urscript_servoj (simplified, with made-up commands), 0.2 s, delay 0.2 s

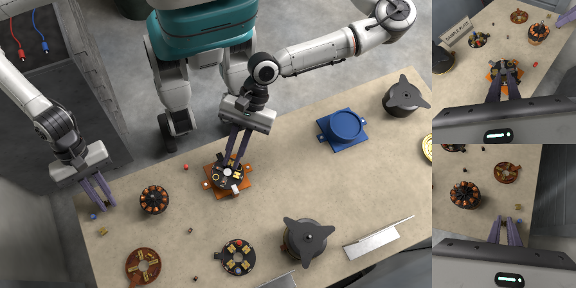R joints 41 87 -60 116 -114 45 25, 476 -397 884, 52 11 -85, 20 -98 0, 16. L joints 83 22 -100 113 -137 60 66, 475 -64 916, 49 -41 -77, -64 -77 1, 16. Torso joints 381. Base. Camera 747 -206 1788, -35 13 -93, 30 95 1
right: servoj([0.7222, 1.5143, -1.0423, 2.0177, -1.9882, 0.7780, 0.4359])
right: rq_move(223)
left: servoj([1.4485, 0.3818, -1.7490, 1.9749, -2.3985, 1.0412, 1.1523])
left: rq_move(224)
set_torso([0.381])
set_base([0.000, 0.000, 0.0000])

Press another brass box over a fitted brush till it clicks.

right: servoj([0.7214, 1.5136, -1.0431, 2.0171, -1.9892, 0.7770, 0.4364])
right: rq_move(255)
left: servoj([1.4491, 0.3822, -1.7480, 1.9763, -2.3992, 1.0425, 1.1528])
left: rq_move(194)
